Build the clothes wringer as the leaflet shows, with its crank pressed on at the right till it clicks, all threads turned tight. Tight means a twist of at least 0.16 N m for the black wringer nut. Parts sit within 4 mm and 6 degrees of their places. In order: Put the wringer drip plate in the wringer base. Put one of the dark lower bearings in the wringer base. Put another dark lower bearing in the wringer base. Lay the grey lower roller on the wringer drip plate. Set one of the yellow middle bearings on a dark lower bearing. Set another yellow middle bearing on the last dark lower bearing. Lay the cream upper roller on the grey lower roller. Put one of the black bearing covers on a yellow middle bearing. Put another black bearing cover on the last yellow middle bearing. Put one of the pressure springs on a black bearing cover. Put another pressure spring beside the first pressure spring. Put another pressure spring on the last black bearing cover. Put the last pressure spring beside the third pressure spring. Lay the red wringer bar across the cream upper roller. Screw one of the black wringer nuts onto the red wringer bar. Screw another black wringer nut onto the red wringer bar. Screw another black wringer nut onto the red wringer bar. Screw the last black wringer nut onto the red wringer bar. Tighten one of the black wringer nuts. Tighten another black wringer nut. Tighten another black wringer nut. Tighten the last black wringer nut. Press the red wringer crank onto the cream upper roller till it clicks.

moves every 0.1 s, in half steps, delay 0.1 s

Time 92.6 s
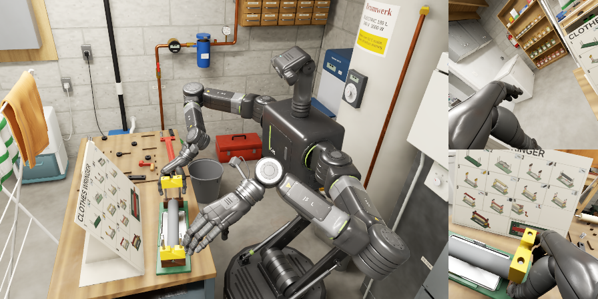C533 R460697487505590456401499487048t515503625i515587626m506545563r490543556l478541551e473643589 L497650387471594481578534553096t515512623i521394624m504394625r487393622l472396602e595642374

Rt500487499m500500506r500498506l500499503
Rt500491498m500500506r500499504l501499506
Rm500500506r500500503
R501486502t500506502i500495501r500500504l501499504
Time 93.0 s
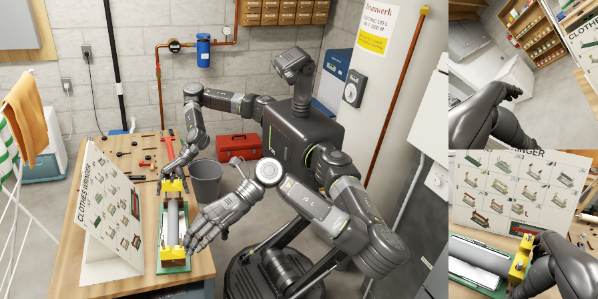C533 R459697487505590456401499487067t516489623i515599626m506544570r490540561l479540556e473643589 L497650387471594481578534553096t515512623i521394624m504394625r487393622l472396602e595642374

R501464502t500514503i500489501m500499500r500500502l500500499e501476502
R501438502t500505501i500501500m500500502r500500502l500500501e503462505
R499418503i500505499r500500502e506452506
R500416504m500500502
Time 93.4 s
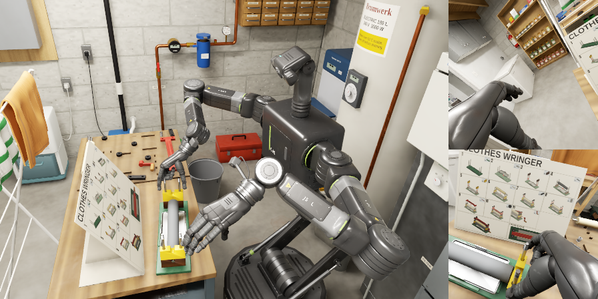C533 R459688487505590456401499487056t516498625i515595626m506544573r490540564l479539558e473639590 L497650387471594481578534553096t515512623i521394624m504394625r487393622l472396602e595642374

R500430504
R496450505
R489466509501500502500t499500500
R488482512
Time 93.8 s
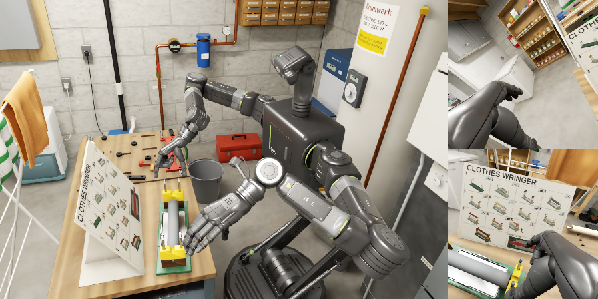C533 R459675487505590456401499487061t516495624i515598626m506544574r490540566l479539559e475631591 L497650387471594481578534553096t515512623i521394624m504394625r487393622l472396602e595642374

R494492509501500502500
hold
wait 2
R501498502t500499500i501501500m500500504
Rt500497500i504504500m499502520
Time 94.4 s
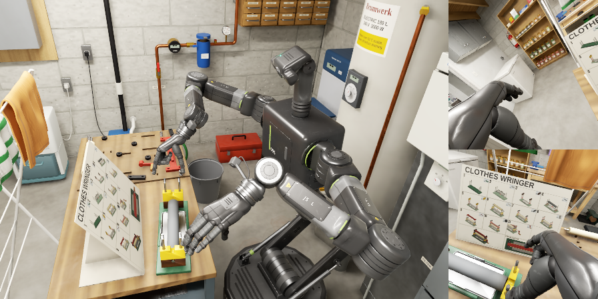C533 R457674489504590457401498487061t515495624i515598626m506544574r490540566l479539559e475631592 L497650387471594481578534553096t515512623i521394624m504394625r487393622l472396602e595642374

Rt500494499i506506499m498523542
Rt500494499i506506499m500555545
Ri505504499m501553529
Rm502536509
